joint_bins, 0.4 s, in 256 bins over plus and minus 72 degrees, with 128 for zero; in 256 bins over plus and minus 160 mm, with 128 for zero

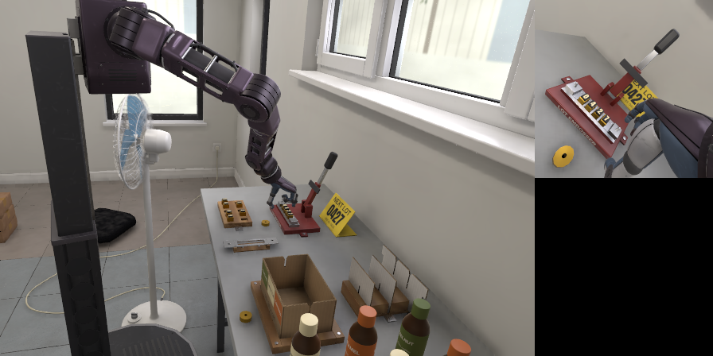R joints 66 38 -124 88 12 -47 114, 489 -187 90, 0 0 -100, 99 -14 0, 41, tips 13 4 100, 13 77 102, 5 37 63, -8 34 55, -18 33 50. Torso joints 926. Base. Camera -94 -1102 612, 46 81 -37, 88 -47 6

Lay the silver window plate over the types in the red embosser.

124 147 128 134 94 165 108 96 128 130 127 128 124 126 128 128 127 127 128 128 128 128 128 128 128 128 128
